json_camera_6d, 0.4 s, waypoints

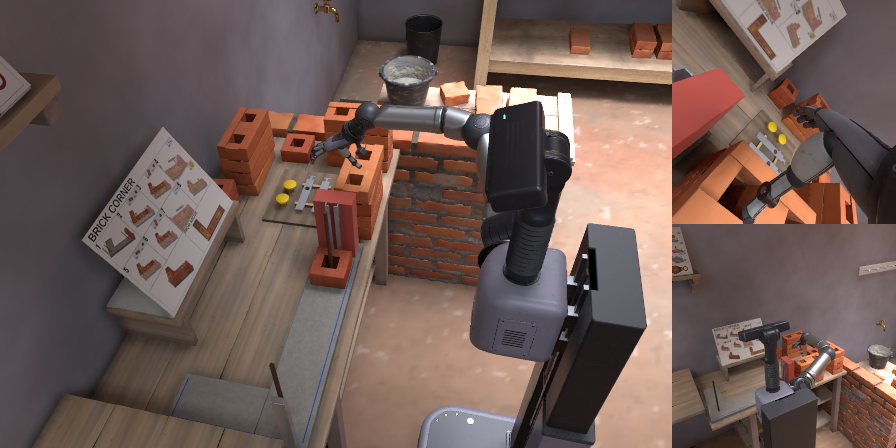R 0 -164 1653, 7 68 73, -97 -13 22, 81, tips 12 -29 92, 18 107 92, 3 108 94, -11 108 91. Base. Camera 1344, -7 -69 -72
{"arm": {"position": [0.000, -0.164, 1.653], "rotation": [-0.250, 0.720, -0.647, -0.966, -0.134, 0.223], "gripper": 0.081, "thumb": [0.012, -0.029, 0.092], "index": [0.018, 0.107, 0.092], "middle": [0.003, 0.108, 0.094], "ring": [-0.011, 0.108, 0.091]}, "base": [0.000, 0.000, 0.000]}

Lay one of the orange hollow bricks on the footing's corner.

{"arm": {"position": [0.062, -0.200, 1.688], "rotation": [-0.263, 0.448, -0.854, -0.965, -0.135, 0.226], "gripper": 0.081, "thumb": [0.012, -0.028, 0.093], "index": [0.018, 0.107, 0.092], "middle": [0.003, 0.108, 0.094], "ring": [-0.011, 0.108, 0.090]}, "base": [0.000, 0.000, 0.000]}
